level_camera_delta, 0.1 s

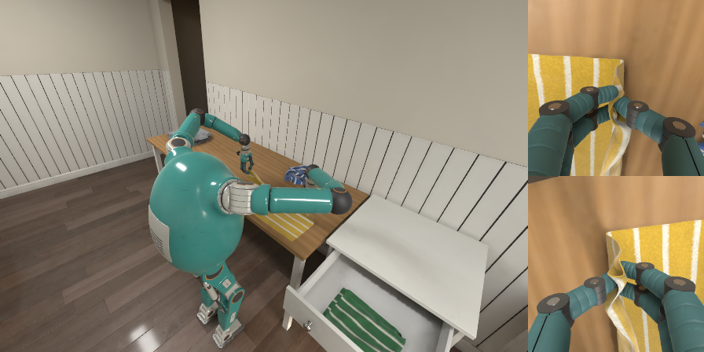R 279 749 918, 10 99 9, -77 13 -63, 0, tips 0 -6 143, 12 8 145, -12 7 145. L -70 747 1269, 10 99 9, 68 -13 72, 0, tips 0 6 143, 12 -6 144, -12 -7 145. Base. Camera 1666, 2 52 85, 100 -5 0

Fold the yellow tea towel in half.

R482505482501493498500t500507497i500494498m500493497 L482505482502503499500t500493497i500505498m500507497 B500500500
